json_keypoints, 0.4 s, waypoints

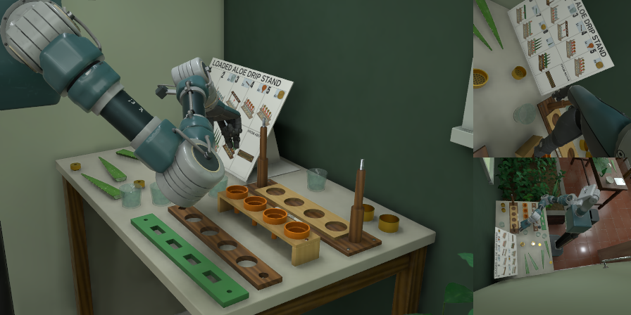R 478 -10 130, 9 -20 -98, 81 58 -5, 96, tips 15 -12 123, 23 106 124, 6 106 125, -10 40 66, -21 39 60. Base. Camera -91 -1174 595, 43 83 -35, 89 -46 1
{"arm": {"points": [467.8, 13.9, 247.5, 431.1, -43.8, 133.1, 525.4, 23.5, 127.7], "thumb": [15.0, -12.3, 123.0], "index": [23.2, 105.5, 124.3], "middle": [6.1, 106.3, 125.3], "ring": [-9.7, 40.5, 66.4], "little": [-21.5, 38.8, 59.5]}, "base": [0.0, 0.0, 0.000]}

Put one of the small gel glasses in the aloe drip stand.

{"arm": {"points": [459.4, 32.1, 254.3, 425.8, -21.9, 137.1, 519.8, 46.0, 136.3], "thumb": [14.9, -12.0, 123.1], "index": [22.6, 105.6, 124.3], "middle": [5.4, 106.3, 125.3], "ring": [-9.7, 40.6, 66.5], "little": [-20.5, 38.4, 60.1]}, "base": [-0.1, 0.1, 0.000]}
